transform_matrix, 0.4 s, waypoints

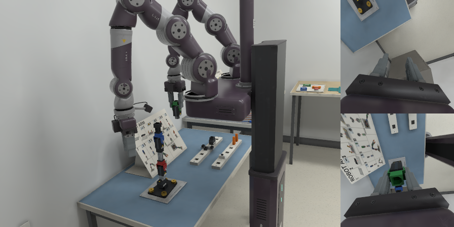R 314 -70 396, 0 -1 -100, -100 0 0, 41. L 235 414 372, 0 -1 -100, -78 62 0, 48. Base. Camera -364 1106 762, 50 -82 -29, -86 -50 -8
right matrix: 0.002 -1.000 -0.001 0.314 -1.000 -0.002 -0.013 -0.070 0.013 0.001 -1.000 0.396; gripper: 0.041
left matrix: -0.620 -0.785 -0.001 0.235 -0.785 0.620 -0.009 0.414 0.008 -0.005 -1.000 0.372; gripper: 0.048
base: 0.000 0.000 0.000

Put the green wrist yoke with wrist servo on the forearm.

right matrix: 0.003 -1.000 -0.006 0.325 -1.000 -0.003 -0.006 0.052 0.006 0.006 -1.000 0.441; gripper: 0.020
left matrix: -0.620 -0.785 0.000 0.235 -0.785 0.620 -0.009 0.414 0.007 -0.006 -1.000 0.372
